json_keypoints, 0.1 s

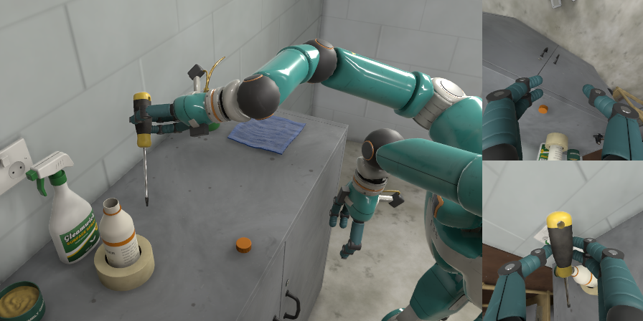R 737 -236 351, 77 -53 -36, -62 -48 -62, 25, tips 0 -22 145, 12 20 146, -12 19 146. L 395 -44 120, 14 -12 -98, 31 95 -7, 61, tips 0 40 146, 12 -38 147, -12 -39 147. Camera 787 497 796, -25 -76 -60, -95 31 -1
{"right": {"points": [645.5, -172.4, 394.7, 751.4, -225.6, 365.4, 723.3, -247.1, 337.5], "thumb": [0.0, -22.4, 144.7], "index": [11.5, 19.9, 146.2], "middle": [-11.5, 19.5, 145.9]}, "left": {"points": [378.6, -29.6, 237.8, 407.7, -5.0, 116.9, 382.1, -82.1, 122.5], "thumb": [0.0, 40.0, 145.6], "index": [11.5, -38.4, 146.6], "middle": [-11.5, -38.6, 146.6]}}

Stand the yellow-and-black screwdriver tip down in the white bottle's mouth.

{"right": {"points": [662.0, -163.4, 394.6, 765.0, -220.3, 366.7, 746.5, -238.0, 350.9], "thumb": [0.0, 5.8, 131.4], "index": [11.5, -3.0, 137.3], "middle": [-11.5, -1.7, 137.6]}, "left": {"points": [378.4, -29.5, 237.8, 407.6, -4.9, 117.0, 381.9, -82.1, 122.6], "thumb": [0.0, 39.7, 145.5], "index": [11.5, -38.8, 146.1], "middle": [-11.5, -39.0, 146.9]}}
